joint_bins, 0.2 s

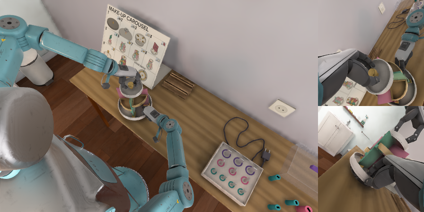R joints 40 13 -59 63 103 -38 -79, 457 66 46, 8 46 -88, 15 87 47, 1, tips 15 36 124, 23 52 125, 7 52 124. L joints 97 51 -107 119 53 -52 58, 469 157 229, -1 0 -100, -90 43 1, 32, tips 15 -24 124, 24 -70 125, 7 -70 126. Torso joints 390. Base. Camera 172 -249 923, 37 29 -88, 63 -78 1

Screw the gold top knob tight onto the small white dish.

128 128 128 128 128 128 128 0 128 128 128 128 128 128 128 128 128 117 108 141 133 106 60 219 84 128 128 128 128 128 128 128 128 128 128 128 128 128
